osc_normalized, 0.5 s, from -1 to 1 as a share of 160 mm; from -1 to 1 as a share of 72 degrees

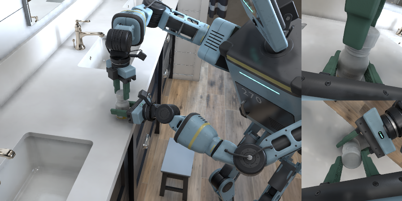R 536 -303 109, 0 1 -100, -12 99 1, 43. L 545 -320 38, 48 -85 -20, -87 -49 0, 49. Camera 1014 542 748, -48 -67 -57, -82 57 2

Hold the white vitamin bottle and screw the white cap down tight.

[0.003, 0.000, -0.061, 0.000, 0.000, -0.010, 0.41, 0.000, 0.000, 0.000, 0.000, 0.000, 0.000, 0.30]
